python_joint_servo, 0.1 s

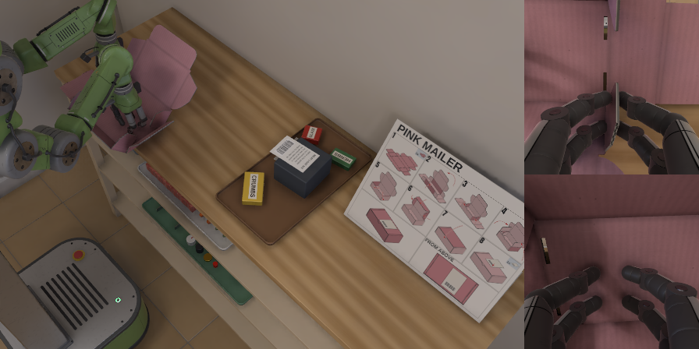R joints -26 -10 40 69 142 121 76, 432 -10 879, 0 6 -100, 1 100 6, 22, tips 18 -19 147, 18 19 147, -18 19 147, -18 -19 147. L joints -7 2 34 67 127 139 43, 488 146 910, -10 0 -99, 0 100 0, 3, tips 19 11 147, 18 -8 147, -18 -12 147, -18 9 147. Torso joints 824. Base. Camera -73 -1092 2110, 42 43 -80, 71 -70 0
right.servo_j([-0.456, -0.172, 0.695, 1.205, 2.472, 2.105, 1.323])
right.gripper.move(0.022)
right.move_thumb(0.018, -0.019, 0.147)
right.move_index(0.018, 0.019, 0.147)
right.move_middle(-0.018, 0.019, 0.147)
right.move_ring(-0.018, -0.019, 0.147)
left.servo_j([-0.115, 0.028, 0.596, 1.170, 2.223, 2.434, 0.755])
left.gripper.move(0.003)
left.move_thumb(0.019, 0.011, 0.147)
left.move_index(0.018, -0.008, 0.147)
left.move_middle(-0.018, -0.012, 0.147)
left.move_ring(-0.018, 0.009, 0.147)
torso.move(0.824)
base.move(0.000, 0.000, 0.000)

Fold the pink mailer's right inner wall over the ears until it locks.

right.servo_j([-0.448, -0.169, 0.669, 1.203, 2.506, 2.061, 1.335])
right.gripper.move(0.026)
right.move_thumb(0.018, -0.023, 0.149)
right.move_ring(-0.018, -0.024, 0.148)
left.servo_j([-0.115, 0.035, 0.593, 1.164, 2.224, 2.433, 0.756])
left.gripper.move(0.000)
left.move_thumb(0.019, 0.010, 0.146)
left.move_index(0.018, -0.004, 0.146)
left.move_middle(-0.018, -0.009, 0.146)
left.move_ring(-0.018, 0.005, 0.147)
torso.move(0.823)
